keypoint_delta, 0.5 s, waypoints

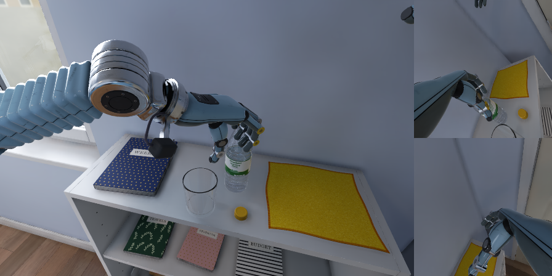R 274 36 249, -24 63 74, 95 32 3, 108, tips 16 23 126, 25 155 127, 7 155 127, -11 156 122, -28 156 103. L 45 260 346, 1 99 14, -88 8 -48, 55, tips 16 -54 128, 25 -125 127, 6 -125 127, -11 -126 122, -28 -129 106. Camera 444, 0 56 83, 100 0 0

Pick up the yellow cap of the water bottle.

R500500500499500500499500500 L543583482477494508494505492t500501499i500500500m500501500r500500500l500500500
